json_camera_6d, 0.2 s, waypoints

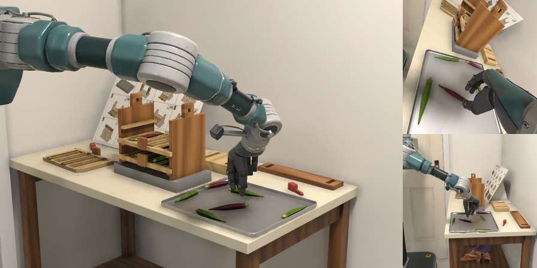R 92 132 1508, 0 97 25, -28 -24 93, 21, tips 15 29 125, 24 65 125, 6 65 125, -10 40 66, -22 39 59. Base. Camera 1342, 0 -97 -25
{"arm": {"position": [0.092, 0.132, 1.508], "rotation": [-0.959, 0.074, -0.273, -0.283, -0.242, 0.928], "gripper": 0.021, "thumb": [0.015, 0.029, 0.125], "index": [0.024, 0.065, 0.125], "middle": [0.006, 0.065, 0.125], "ring": [-0.010, 0.040, 0.066], "little": [-0.022, 0.039, 0.059]}, "base": [0.000, 0.000, 0.000]}

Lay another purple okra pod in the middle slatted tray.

{"arm": {"position": [0.092, 0.156, 1.515], "rotation": [-0.959, 0.074, -0.273, -0.282, -0.242, 0.928], "gripper": 0.021, "thumb": [0.015, 0.029, 0.125], "index": [0.024, 0.065, 0.125], "middle": [0.006, 0.064, 0.125], "ring": [-0.010, 0.040, 0.066], "little": [-0.021, 0.039, 0.059]}, "base": [0.000, 0.000, 0.000]}
